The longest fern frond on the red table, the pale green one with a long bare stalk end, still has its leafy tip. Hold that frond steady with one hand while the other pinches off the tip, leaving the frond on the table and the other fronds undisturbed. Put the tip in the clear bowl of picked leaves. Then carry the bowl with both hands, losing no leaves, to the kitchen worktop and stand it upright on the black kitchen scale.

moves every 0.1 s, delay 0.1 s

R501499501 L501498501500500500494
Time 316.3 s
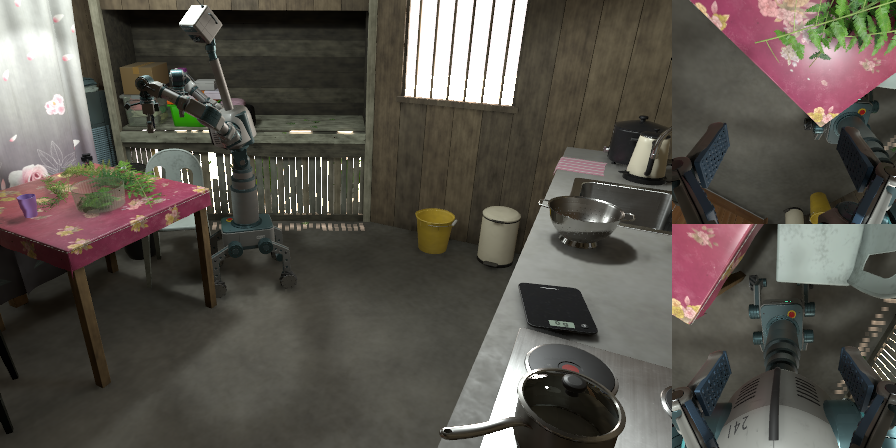C524 R278647945500600499473501596096e260608999 L278641827501600501472499596096e350622827

R497501500500502500500 L500501501500502500500
R492504499500504500500 L499505501500504500490
R483508497500508500500 L498512500500507500500e496512494
R474513495500512500497 L496519499500512500494e495519491
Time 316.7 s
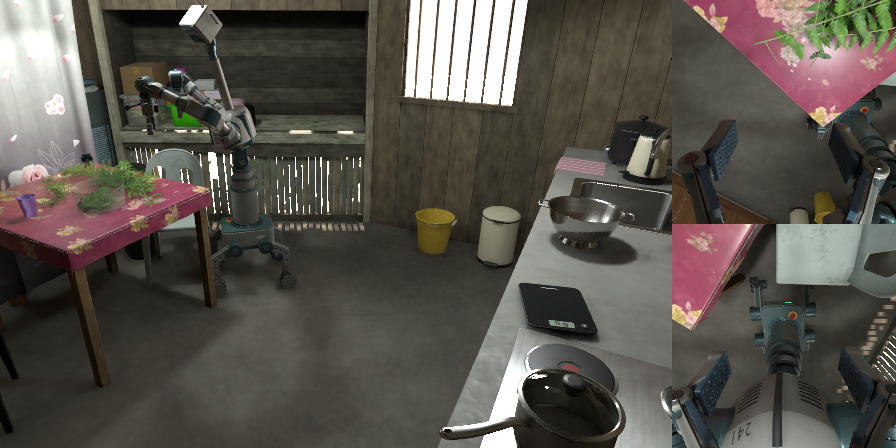C524 R274650944501600500480501598096e259609999 L277644826501600501479499598083e349624826

R468517493501515500500 L494524498500515500500e496519491
R466519492501517500496 L494526498500515500493
R466519492500518500500 L495527498499516501500
R465519492500517500500 L495527499500516501494
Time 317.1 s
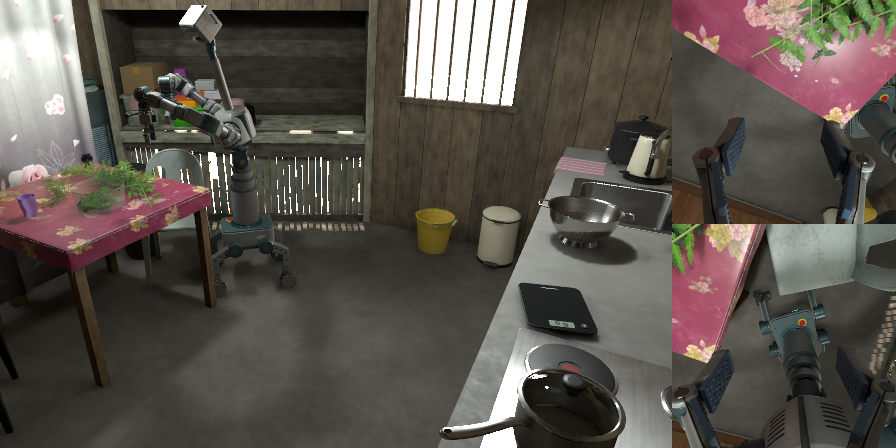C524 R259658940502600501504499600092e255614999 L274656825501600500502500600070e349632822

R464519492501517501500e493509488 L494526499500516500500
R465519492501517501497e494508487 L494527498500516500494
R465519492500517501500e493510486 L494527498500516500500
R465519492500518501500e492512485 L495526498500516501494
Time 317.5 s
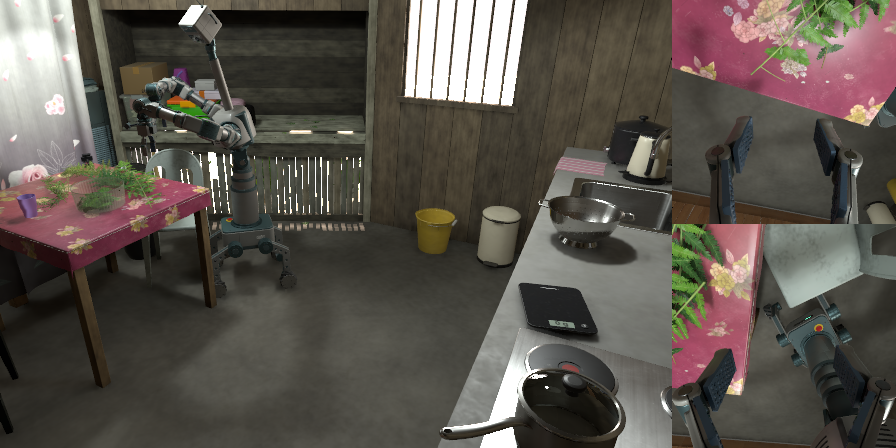C524 R243668936503600502530497595089e252618999 L271669823501600501526499596058e348637820

R464519492500518500500e492513483 L494526498500516501500
R465519491500517500500 L494527498500516500494
R465519492501517501500 L495527498499516500500
R465519492501517501497 L494526498499516501494e498507498
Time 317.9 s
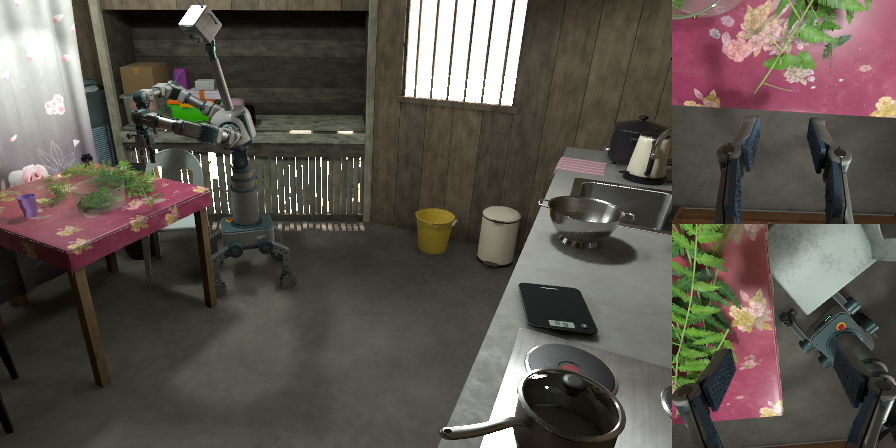C524 R227677932504600503554495584089e249624999 L269682822501600500549499587046e348642819

R465519491500517501500 L494526498500516501500e496505499
R465519491500517501497 L495526498500516500494
R465520492500517501500 L494527498500516500500
R465518491500517501500 L493526498500516501497
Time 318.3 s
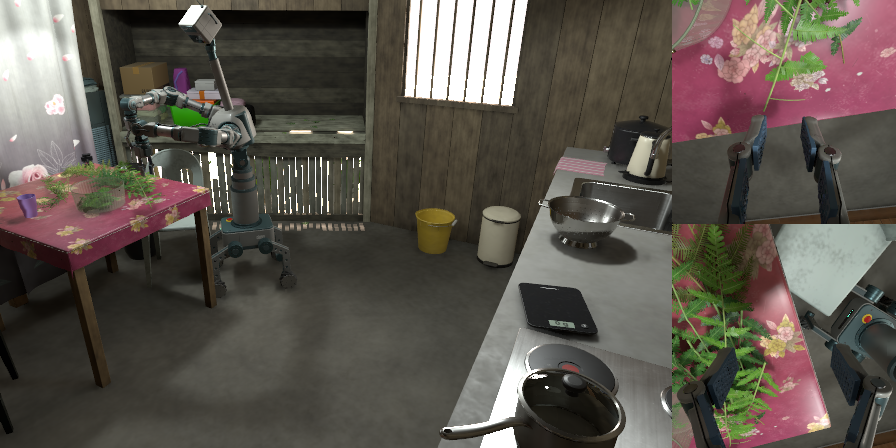C524 R211686927505600503574494567085e247631997 L266694820501600500569499572033e346645818

R467518492501517500500 L495525499500516501500
R468517492501516500500 L496524499500515501500
R474514493500513501500 L496520499500512501500
R483510496500509502500 L497513499500508500500
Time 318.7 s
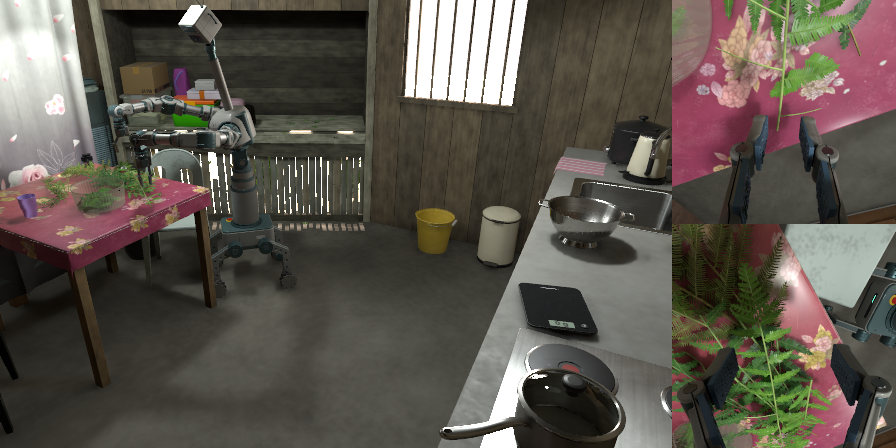C524 R197694924507600504587492548085e247642982 L263706819500600501583500555030e345648817

R492504499500505502500 L499505501499504500500
R498500501499502501500
L501498501500501501500
L501498501
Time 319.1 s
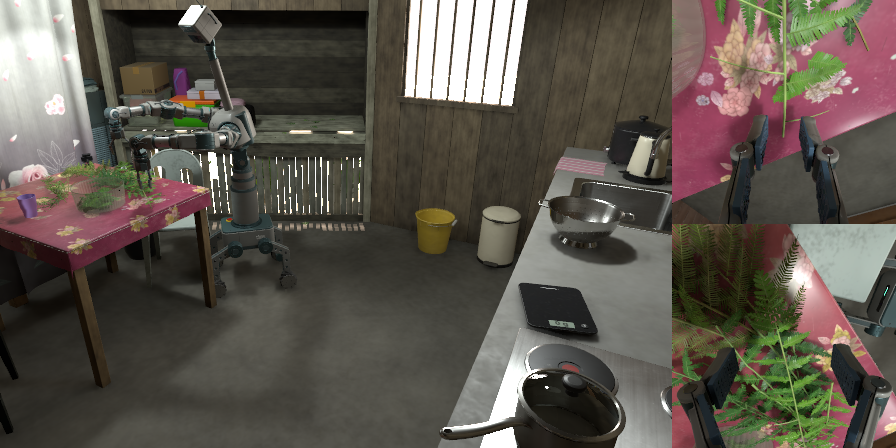C524 R194696923507600503590493544085e248645978 L263708819500600500586500551030e344649817

L501498501500500500500e497497501
Le496497501
hold
hold
